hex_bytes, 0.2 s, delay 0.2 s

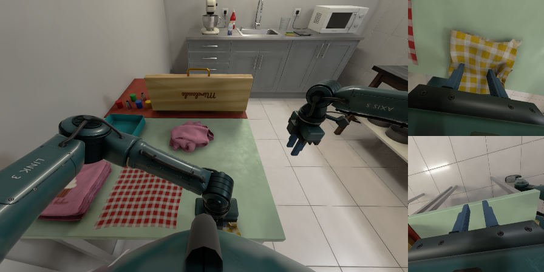R 310 407 373, 0 100 0, -1 0 -100, 28. L 33 534 176, 1 100 1, 100 -1 -1, 50. Base. Head 0 43. Camera 1349, 0 68 73, 100 0 0

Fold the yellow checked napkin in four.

800800800800800800BDE7B17FB7F58008008008B9800800800800800
